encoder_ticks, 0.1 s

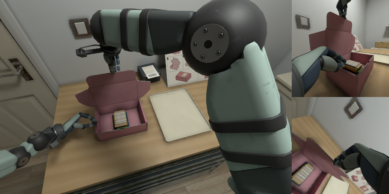R joints 141 -9 37 72 39 -34 -2, 586 -3 293, -9 0 -100, 100 0 -9, 0, tips 12 31 105, 17 37 104, 4 35 102, -11 39 102. L joints 85 55 49 95 -33 -26 -52, 494 118 97, -11 -86 -50, -82 36 -44, 0, tips 12 -38 103, 18 -44 106, 3 -41 105, -10 -42 102. Torso joints 766. Base. Head -14 49. Camera 124 -17 637, 64 -16 -75, -25 -97 0
3655,1948,2468,2871,2490,1664,2023,0,12,31,105,17,37,104,4,35,102,-11,39,102,3019,2671,2608,3124,1676,1750,1462,0,12,-38,103,18,-44,106,3,-41,105,-10,-42,102,766,0,0,2048,1885,2602

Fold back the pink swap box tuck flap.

3677,1981,2506,3024,2497,1859,2086,0,13,39,103,18,39,104,4,40,104,-11,42,102,3007,2661,2610,3109,1677,1747,1470,0,12,-39,103,18,-42,105,3,-41,105,-10,-43,102,766,0,0,2048,1886,2602
